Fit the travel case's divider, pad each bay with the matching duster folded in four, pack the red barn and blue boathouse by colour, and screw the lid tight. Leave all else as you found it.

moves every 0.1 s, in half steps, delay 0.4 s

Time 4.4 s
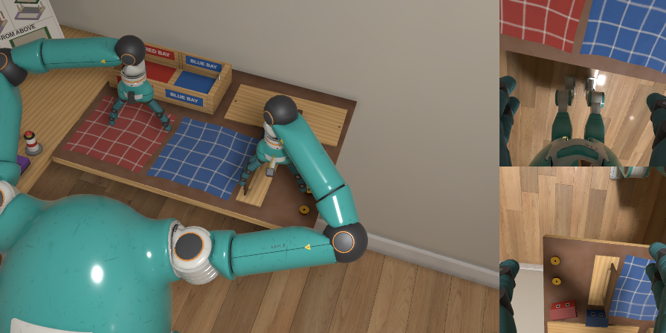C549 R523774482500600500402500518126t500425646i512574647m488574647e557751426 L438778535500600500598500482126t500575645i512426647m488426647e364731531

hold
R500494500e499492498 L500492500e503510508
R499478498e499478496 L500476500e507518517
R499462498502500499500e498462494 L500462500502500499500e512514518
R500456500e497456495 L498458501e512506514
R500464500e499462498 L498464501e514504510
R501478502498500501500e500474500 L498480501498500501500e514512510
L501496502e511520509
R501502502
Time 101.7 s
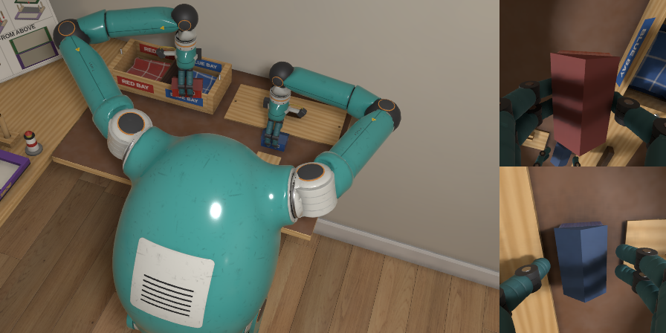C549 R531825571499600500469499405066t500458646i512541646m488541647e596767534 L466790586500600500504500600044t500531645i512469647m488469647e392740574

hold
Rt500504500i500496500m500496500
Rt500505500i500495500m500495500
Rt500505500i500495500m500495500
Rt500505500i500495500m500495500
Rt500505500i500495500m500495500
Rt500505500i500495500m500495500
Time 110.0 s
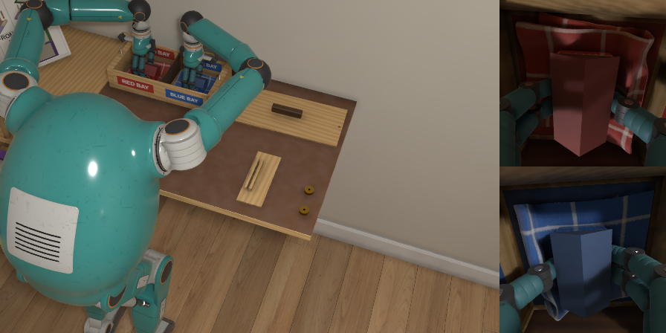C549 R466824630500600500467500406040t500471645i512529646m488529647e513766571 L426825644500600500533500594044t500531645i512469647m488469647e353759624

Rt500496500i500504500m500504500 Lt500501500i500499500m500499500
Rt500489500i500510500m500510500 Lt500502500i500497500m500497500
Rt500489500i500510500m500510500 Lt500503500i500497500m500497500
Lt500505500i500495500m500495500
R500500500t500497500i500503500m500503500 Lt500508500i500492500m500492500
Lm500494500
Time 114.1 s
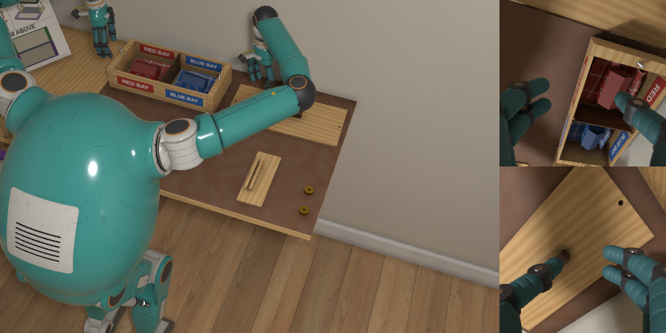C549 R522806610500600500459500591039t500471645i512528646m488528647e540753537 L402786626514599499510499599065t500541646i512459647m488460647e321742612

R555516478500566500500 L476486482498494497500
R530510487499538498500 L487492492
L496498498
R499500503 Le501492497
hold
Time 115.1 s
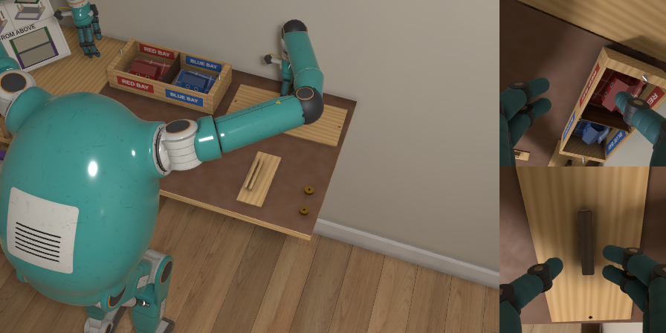C549 R540811604500600499531501595039t500471645i512528646m488528647e544754529 L395781620518598499503500600065t500541646i512459647m488460647e312739606

R503558505
R501546502
R500532500
R500516500
hold
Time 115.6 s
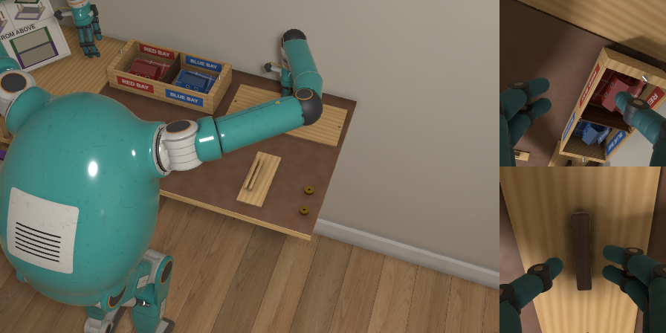C549 R541823605500600499531501595039t500471645i512528646m488528647e544758531 L395781620517598499503500600065t500541646i512459647m488460647e312739606

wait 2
Rt500505500i500496500m500495500
hold
Ri500496500m500495500
Rt500504500i500496500m500495500
Rt500504500i500496500m500495500
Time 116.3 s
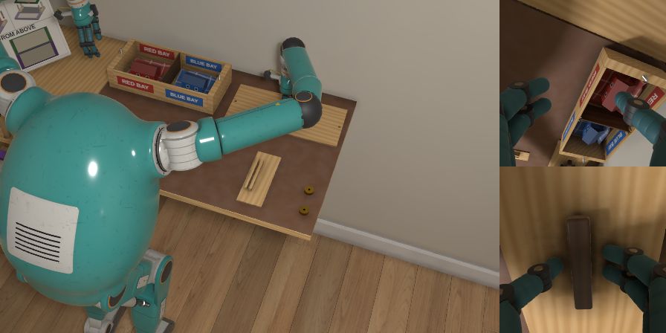C549 R540828605500600499531501595038t500472645i512527646m488527647e544760531 L395781620517598499503500600065t500541646i512459647m488460647e312739606

Rt500504500i500496500m500495500
Rt500504500i500496500m500495500
Rt500504500i500496500m500495500
Rt500499500i500496500m500495500
Rt500499500i500496500m500495500
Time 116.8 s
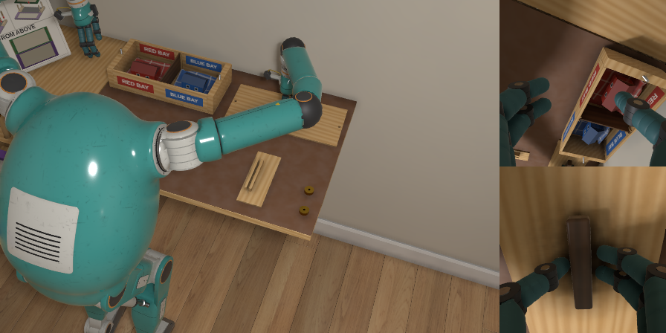C549 R540828605500600499531501595023t500479645i512521646m488519647e544759531 L395781620517598499503500600065t500541646i512459647m488460647e312739606

Ri500496501m500500499
Ri500496500m500501499
Ri500495500
Rt500506498i500496498m500494498
Rt500517493i500488494m500485495
Rt500527487i500480490m500479491
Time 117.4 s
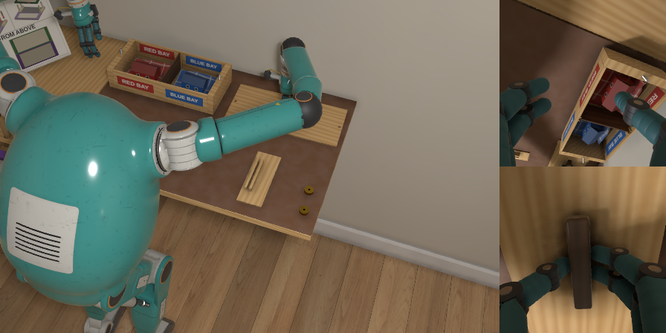C549 R541827605500600500531500595019t500480646i512515647m488516646e544759531 L395781620517598499503500600065t500541646i512459647m488460647e312739606

Rt500528486i500479490m500478491
hold
R500480500i500479490m500479490
R500444500
R495412503m500478490
R486398504
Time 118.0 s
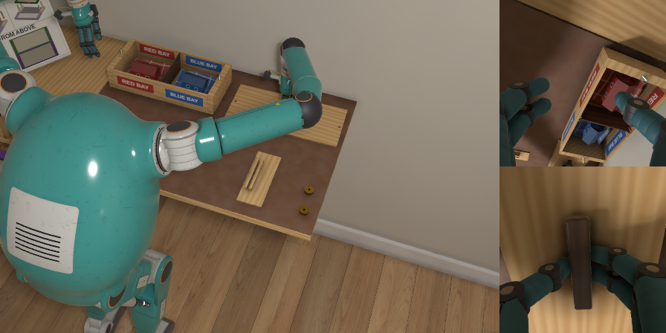C549 R541828605500600499531501595014t500482645i512513646m488513646e544760531 L395781620517598499503500600065t500541646i512459647m488460647e312739606

R474400508e491462511
R461404514e487462516
R442424521500500500500
R421458528
R405480534
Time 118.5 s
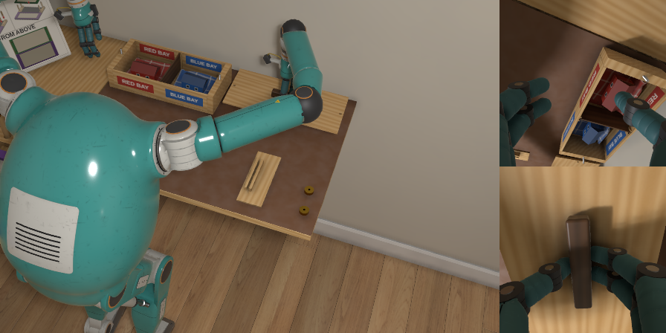C549 R538807606500600500530500595014t500482645i512513646m488513646e543752531 L395781620517598499503500600065t500541646i512459647m488460647e312739606

R399496536500502500500
R397498537e469496554
R397498537e464492555
R399498536
R399500536
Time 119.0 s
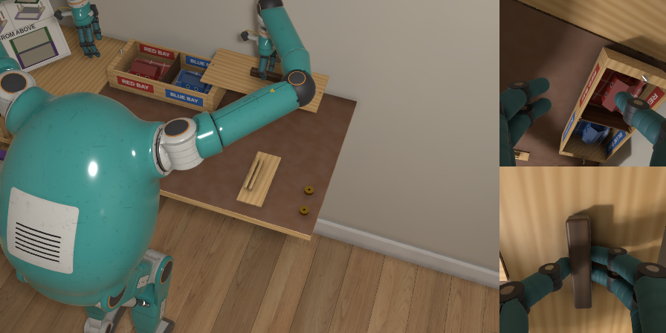C549 R516796613500600500531500595014t500482645i512513646m488513646e537749542 L395781620517598499503500600065t500541646i512459647m488460647e312739606

R399500536501502502500
R398498534
R398498534e440496559
R399498536e434494556
R399498536e428494555
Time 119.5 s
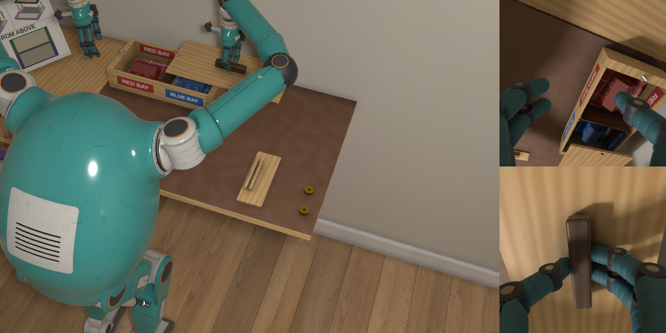C549 R489796623500600500532500595014t500482645i512513646m488513646e525749558 L395781620517598499503500600065t500541646i512459647m488460647e312739606

R399498536500502500500e422496549
R398500534e419496544
R399506533
R424508526
R463502513
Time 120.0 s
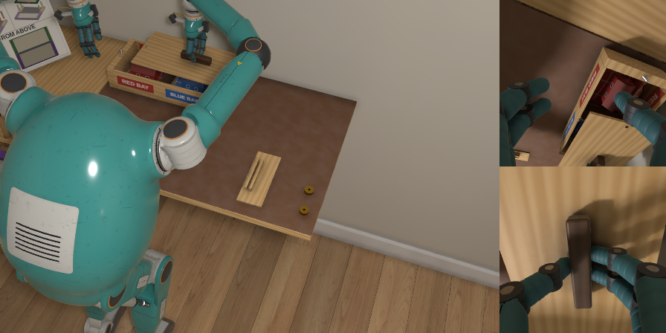C549 R461796632500600499533501595014t500482645i512513646m488513646e507748573 L395781620517598499503500600065t500541646i512459647m488460647e312739606

hold
Ri500480491m500477489
hold
hold
R493510504502500496500
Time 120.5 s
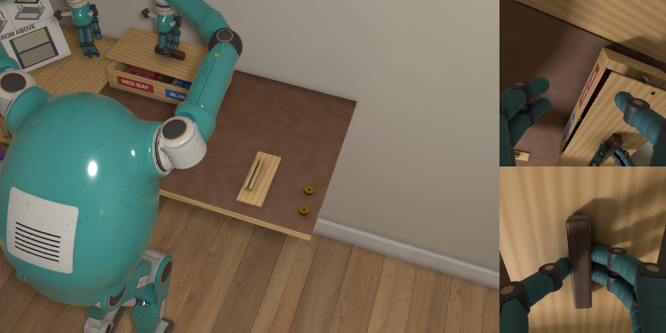C549 R446797637500600499533501594014t500482645i512513646m488513646e492748579 L395781620517598499503500600065t500541646i512459647m488460647e312739606

R490520507501498494500
R492522506499498496500
R497518502501500497500
R500516500
R502514499
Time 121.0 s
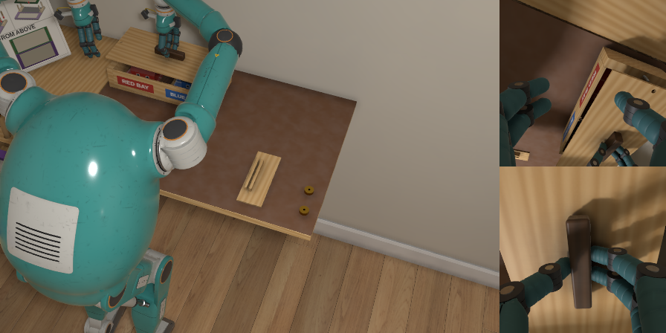C549 R444800638502600500532499595014t500482645i512513646m488513646e491749580 L395781620517598499503500600065t500541646i512459647m488460647e312739606

R500518500
R500520500
R500518500
R500514500
R499508498
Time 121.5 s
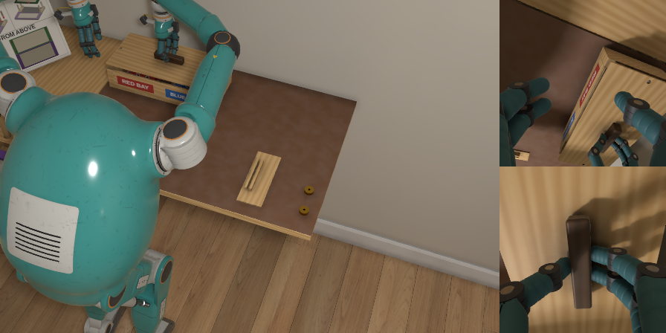C549 R444805638503600500532499595014t500482645i512513646m488513646e491752581 L395781620517598499503500600065t500541646i512459647m488460647e312739606

hold
hold
R500502500t500520491i500485494m500482492
Rt500507498i500495499m500494498
Rt500499500i500501500m500501500
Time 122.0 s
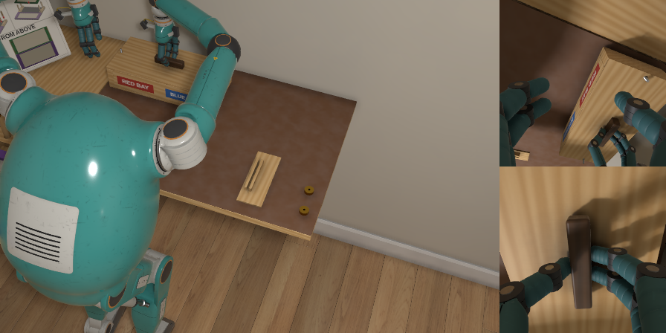C549 R444808638503600501532499595015t500482645i512514646m488514646e491753581 L395781620517598499503500600065t500541646i512459647m488460647e312739606

Rt500498500i500502500m500502500
Rt500497500i500503500m500503500
Rt500496500i500504500m500504500
Rt500488500i500514500m500514500
Rt500490500
Rt500494500
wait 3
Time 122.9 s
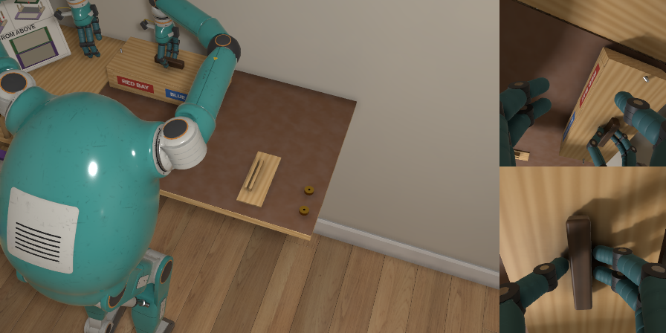C549 R444808638503600500532499595034t500472645i512524647m488523647e491754581 L395781620517598499503500600065t500541646i512459647m488460647e312739606

R502462499 L529506493501492502500t500496500i500504500m500504500
R505428497e498460494 L558510486499486503500t500490500i500511500m500510500
R527424482e523454485 L572512481498484504500t500495499i500503499m500503499
R551444464e554470474 L572514481498482504500t500498500i500502500m500502500
R572470450e582484460 L572514481498482504500t500499500i500501500m500501500
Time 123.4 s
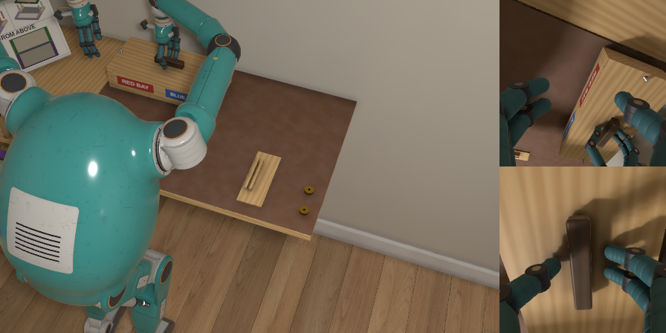C549 R444805638503600500532499595044t500469645i512530647m488530646e491752581 L397782620517599500500500600064t500541646i512459647m488460647e314739607

R584490442498500501500e594494450 L572514481499482503500t500492499i500507499m500507499
R591500438e594498443 L572514481499482503500t500497500i500503500m500503500
R589500439498500501500 L570512483499482503500t500496500i500503500m500503500
R588502437498500501500 L570514483498482504500t500491498i500507499m500507499
R587498440 L570512483498482504500t500501500i500502500m500501500
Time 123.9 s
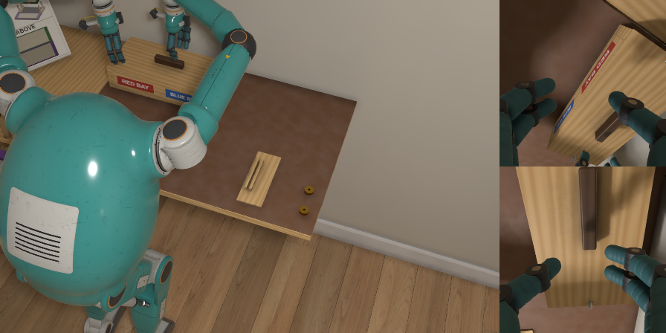C549 R459793628503600501532498595044t500469645i512530647m488530646e507745572 L416785615513599501484501599049t500533645i512467647m488467647e333738616

R589500439498500501500 L570514483498482504500
R588500437 L570514483499482503500t500505501
R588500437e556496415 L570512483499484503500
R589500439498500501500e550496412 L570512483499484503500i500499500
R589498439e543496409 L570514483498482504500
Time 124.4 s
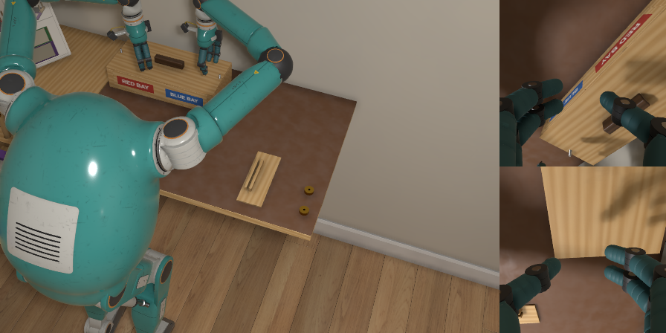C549 R483793612502600501532499595044t500469645i512530647m488530646e529746554 L435789610509600501467502595041t500529645i512472646m488471646e355737620

R588500437 L570514483498482504500
R586500438 L569514481499482503500
R587500440498500501500 L569514481499482503500
R589498439 L570514483499482503500
R589498439 L570514483498484504500
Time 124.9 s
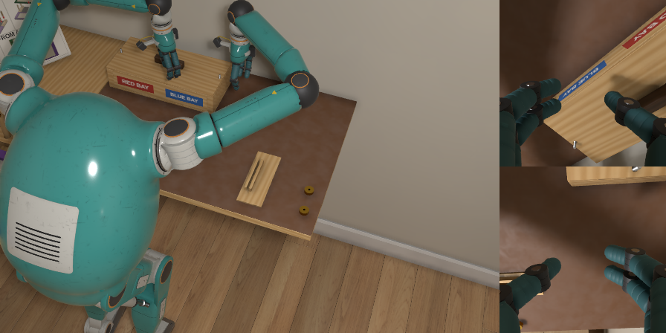C549 R507793595501600500532499595044t500469645i512530647m488530646e542745529 L454793605504600501452501588043t500531645i512470646m488470646e376737617

R588500437 L570516483498484504500
R581500442 L564518484499484503500
R551500464 L540512488500490500500
R518500488
R500500500
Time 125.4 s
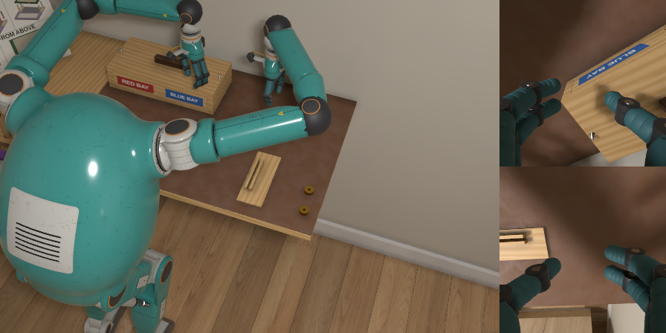C549 R531793579500600500532500595044t500469645i512530647m488530646e546744506 L472797600500600500439500579043t500531645i512470646m488470646e397739610

L498500501500500500500
hold
hold
hold
B499498500
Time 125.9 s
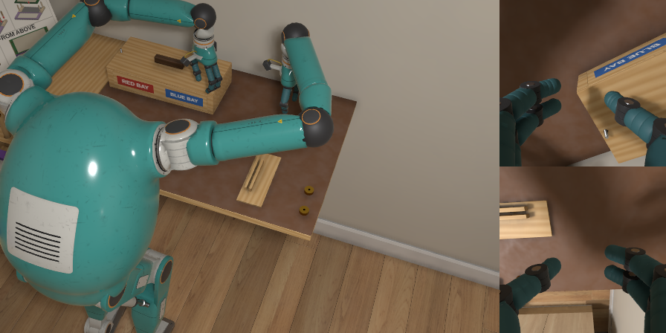C549 R537792574500600500532500595044t500469645i512530647m488530646e545744500 L477798599500600500435500576043t500531645i512470646m488470646e402741607

B498495500
B496491500
L502500499 B494488500
B492485500
B491482500
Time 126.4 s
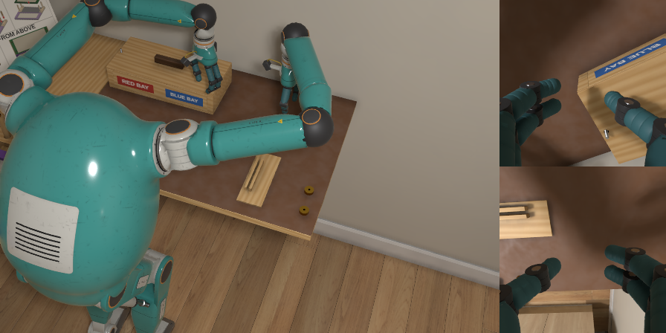C549 R538792573501600500532500595044t500469645i512530647m488530646e546744499 L478798598500600500435500576043t500531645i512470646m488470646e403741606

B490478500
B489475500
B487473500
B486471500
B485469500
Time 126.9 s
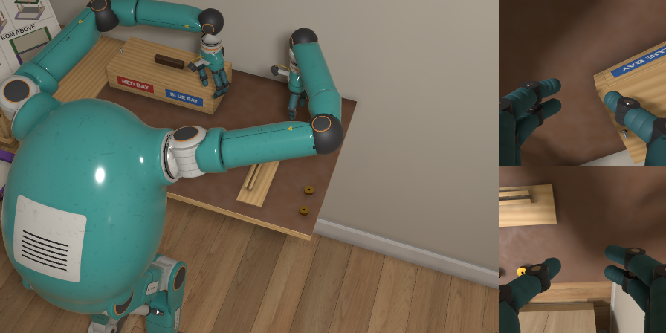C549 R545792566501600500532500595044t500469645i512530647m488530646e553744492 L485798591500600500435500576043t500531645i512470646m488470646e410741599

B484467500
B483464500
B482463500
B482462500
B481461500
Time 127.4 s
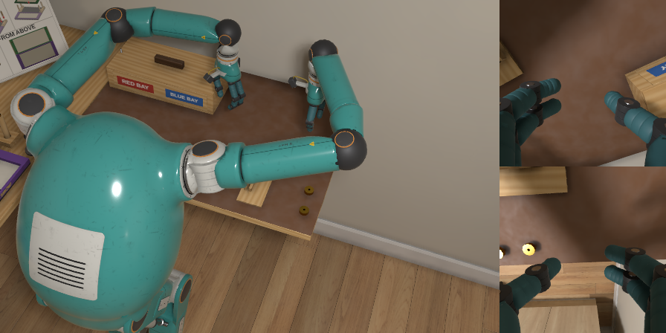C549 R557792554501600500532500595044t500469645i512530647m488530646e566744480 L497798579500600500435500576043t500531645i512470646m488470646e422741587

B481461500
B481461500
B481461500
B481461501
B482462500
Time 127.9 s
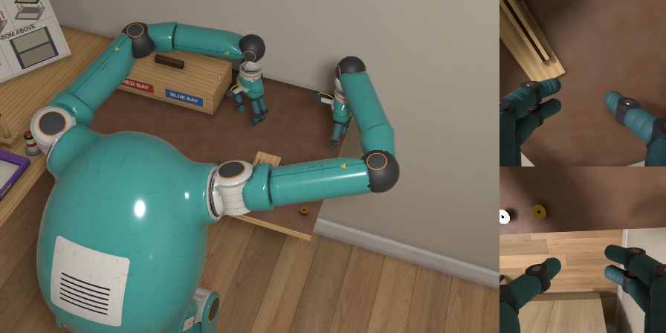C549 R573793537500600500532500595044t500469645i512530647m488530646e582744463 L514798562500600500435500576043t500531645i512470646m488470646e438741570

B483463500
B483464500
B484466500
B484468500
B485470500
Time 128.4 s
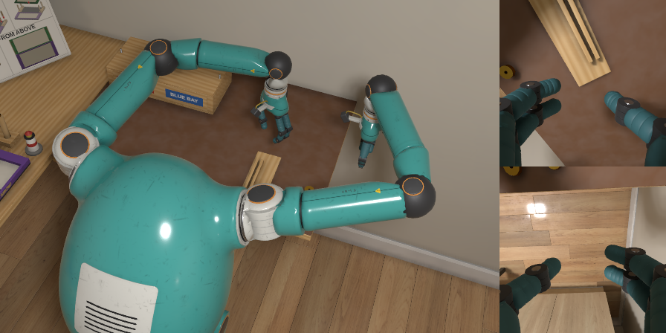C549 R590793521500600500532500595044t500469645i512530647m488530646e598744447 L530798546500600500435500576043t500531645i512470646m488470646e455741554

B487472500
B488475500
B490478500
B491481500
B492485500
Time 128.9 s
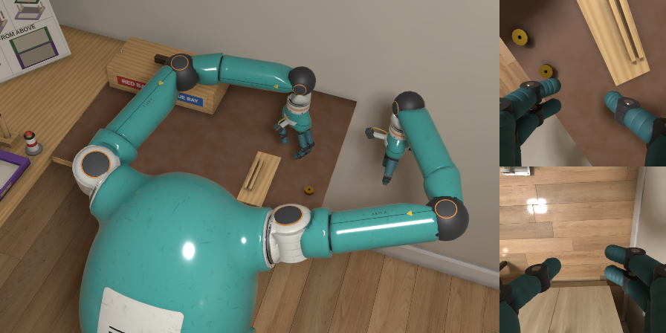C549 R603792508500600500532500595044t500469645i512530647m488530646e611744434 L543798532500600500435500576043t500531645i512470646m488470646e468741540

B494488500
B496491500
B497494500
hold
hold
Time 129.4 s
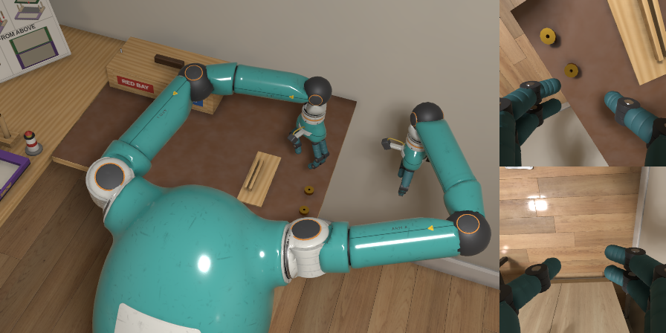C549 R610793500500600500532500595044t500469645i512530647m488530646e619744426 L550798525500600500435500576043t500531645i512470646m488470646e475741533

hold
hold
hold
hold
hold
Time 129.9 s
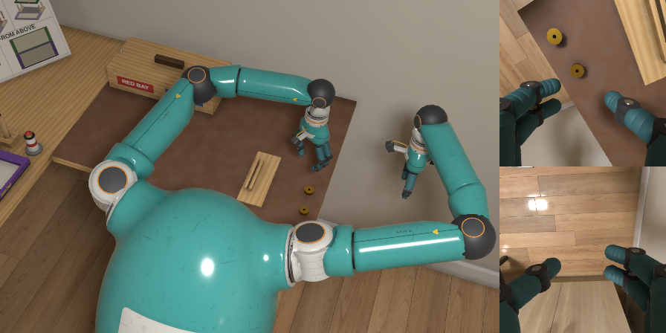C549 R611792499501600500532500595044t500469645i512530647m488530646e620744425 L551798524500600500435500576043t500531645i512470646m488470646e476741532

R508500497 L509538499
R517500493 L517576496
R522502493 L521592496
R519500492 L519582497
R511500495 L511552498
L504518499
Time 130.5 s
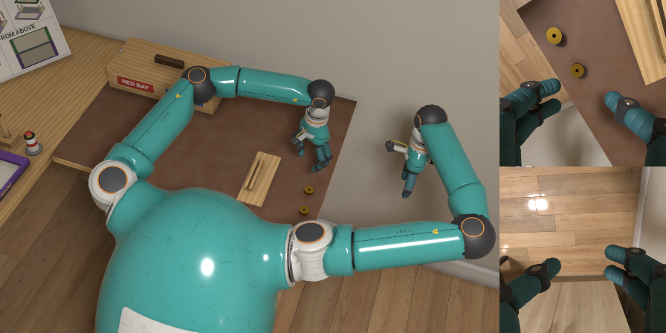C549 R612792499501600500532500595044t500469645i512530647m488530646e620743424 L553804524500600500435500576043t500531645i512470646m488470646e478745532

hold
L500500500
L500504500
L499522498
L499542498
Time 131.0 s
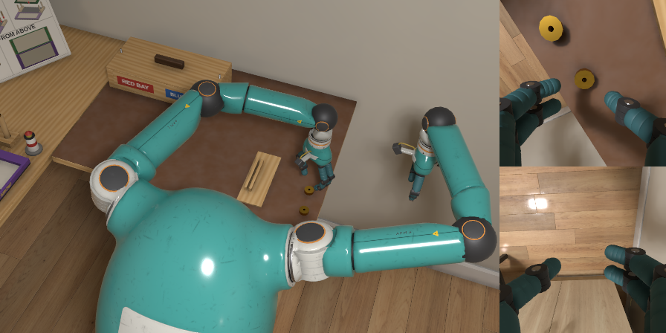C549 R616793497500600500532500595044t500469645i512530647m488530646e620743423 L556818523500600500435500576043t500531645i512470646m488470646e481751531

L499550498
L500546500
L498536501
L500522500
L500512500
